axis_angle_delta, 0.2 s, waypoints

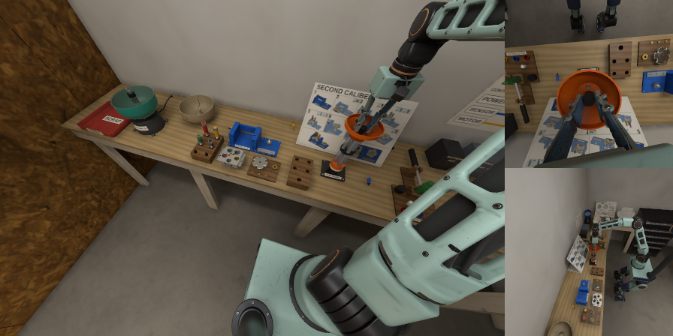R 541 -68 279, 0 0 -100, -19 98 0, 26. Base. Camera -12 157 678, 54 18 -82, 32 -95 0

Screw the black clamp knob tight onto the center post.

position: -0.2 0.1 0.0; rotation: -0.01 0.02 -1.00 27.5; gripper: 1.6
base: 0.0 0.0 0.0
